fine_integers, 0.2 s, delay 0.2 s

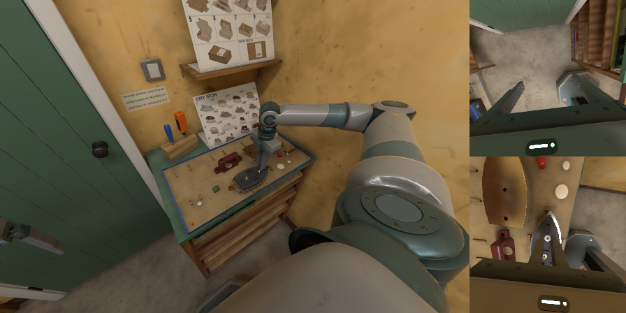R 457 -420 88, 0 0 -100, -100 2 0, 17. L 497 345 142, 0 0 -100, 0 -100 0, 128. Base. Head -34 44. Camera 123 -46 621, 59 -40 -70, -56 -83 0
45682,-41975,8825,21909,-22464,19,1696,49650,34463,14219,31414,6,-45,12800,0,0,0,-5971,7737

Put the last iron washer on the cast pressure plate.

45749,-41569,8710,22029,-22401,-42,1402,49627,34440,14238,31410,7,-22,12800,-6,3,2,-5963,7739
